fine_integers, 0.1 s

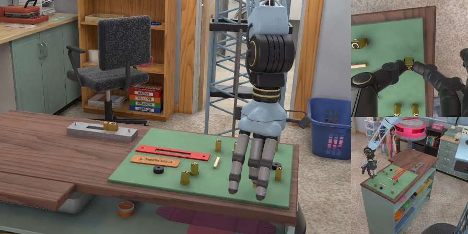R 867 -28 864, 6 -1 -100, 95 -32 6, 8, tips 0 -18 175, 30 95 176, 0 14 177, -30 95 176. Camera 1850 -148 1359, -93 -7 -35, -9 100 3
86673,-2751,86412,25137,18054,636,841,0,-1785,17509,3034,9538,17593,0,1386,17747,-3034,9502,17591

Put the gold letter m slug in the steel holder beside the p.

85281,-4713,90261,25106,18105,618,0,0,-717,17114,3034,9478,17622,0,-264,17034,-3034,9410,17580
